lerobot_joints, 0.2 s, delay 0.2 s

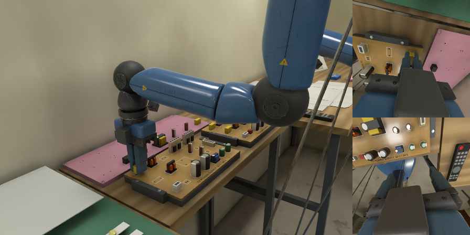R joints 13 -32 137 0 -105 -13, 230 -250 93, 0 0 -100, 0 -100 0, 94. L joints 12 -3 103 0 -101 78, 410 286 30, 0 0 -100, 100 0 0, 11. Torso joints 744. Camera -67 723 382, 59 -74 -34, -79 -61 -4
{"right_j1.pos": 12.9, "right_j2.pos": -32.2, "right_j3.pos": 137.4, "right_j4.pos": 0.0, "right_j5.pos": -105.2, "right_j6.pos": -12.9, "right_grip.pos": 100, "left_j1.pos": 11.9, "left_j2.pos": -2.9, "left_j3.pos": 103.3, "left_j4.pos": -0.1, "left_j5.pos": -100.6, "left_j6.pos": 78.1, "left_grip.pos": 11, "t1.pos": 744.2}

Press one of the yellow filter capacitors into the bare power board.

{"right_j1.pos": 13.0, "right_j2.pos": -32.3, "right_j3.pos": 137.4, "right_j4.pos": 0.0, "right_j5.pos": -105.1, "right_j6.pos": -13.0, "right_grip.pos": 100, "left_j1.pos": 11.9, "left_j2.pos": -3.0, "left_j3.pos": 103.1, "left_j4.pos": -0.1, "left_j5.pos": -100.3, "left_j6.pos": 78.1, "left_grip.pos": 6, "t1.pos": 744.2}
